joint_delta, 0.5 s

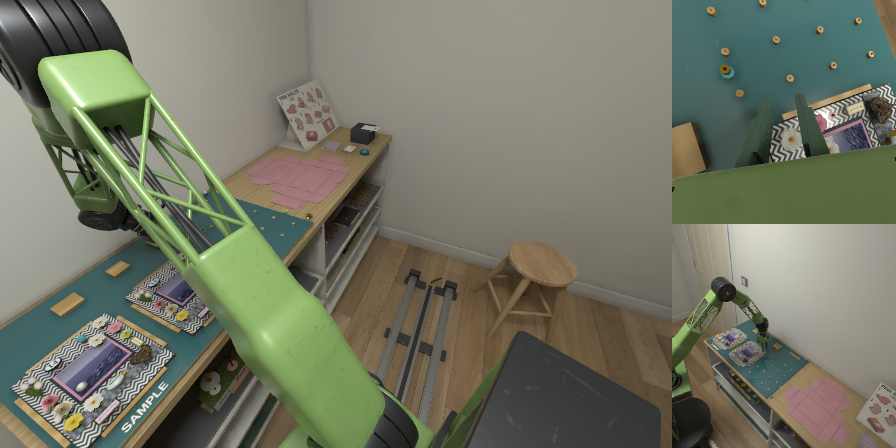R joints -6 40 108 -46 57 -64, 780 -65 64, -15 -62 -77, -94 -15 30, 29. Torso joints 538. Base. Camera -3 131 671, 52 -58 -63, -74 -67 0

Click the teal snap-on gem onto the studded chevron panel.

R517588390386653795500 B500500500
